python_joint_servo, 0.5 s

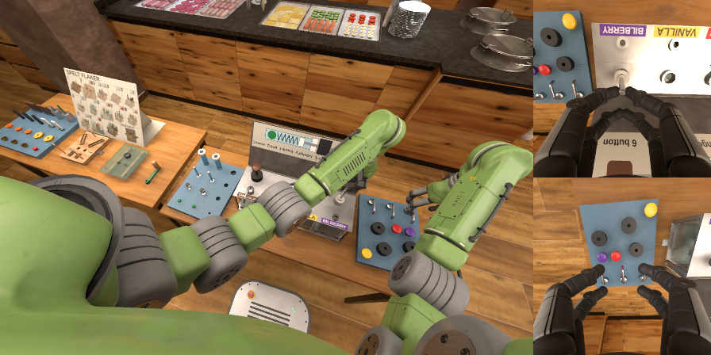R joints 24 -5 74 45 116 153 4, 494 -380 235, 0 0 -100, 4 100 0, 46, tips 18 -31 147, 18 31 146, -18 31 146, -18 -31 146. L joints -37 34 35 42 124 142 69, 528 -145 234, 0 0 -100, 4 100 0, 4, tips 18 10 147, 18 -10 146, -18 -4 146, -18 7 146. Torso joints 778. Base. Camera 101 17 832, 52 16 -84, 28 -96 0
right.servo_j([0.415, -0.081, 1.298, 0.789, 2.019, 2.670, 0.070])
right.gripper.move(0.046)
right.move_thumb(0.018, -0.031, 0.147)
right.move_index(0.018, 0.031, 0.146)
right.move_middle(-0.018, 0.031, 0.146)
right.move_ring(-0.018, -0.031, 0.146)
left.servo_j([-0.653, 0.588, 0.606, 0.725, 2.167, 2.485, 1.210])
left.gripper.move(0.004)
left.move_thumb(0.018, 0.010, 0.147)
left.move_index(0.018, -0.010, 0.146)
left.move_middle(-0.018, -0.004, 0.146)
left.move_ring(-0.018, 0.007, 0.146)
torso.move(0.778)
base.move(0.000, 0.000, 0.000)

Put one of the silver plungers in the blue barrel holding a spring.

right.servo_j([0.415, -0.083, 1.301, 0.790, 2.018, 2.671, 0.069])
right.move_index(0.018, 0.031, 0.147)
right.move_middle(-0.018, 0.031, 0.147)
right.move_ring(-0.018, -0.031, 0.147)
left.servo_j([-0.653, 0.584, 0.608, 0.730, 2.169, 2.484, 1.211])
left.gripper.move(0.015)
left.move_thumb(0.018, 0.017, 0.147)
left.move_index(0.018, -0.018, 0.146)
left.move_middle(-0.018, -0.012, 0.147)
left.move_ring(-0.018, 0.015, 0.146)
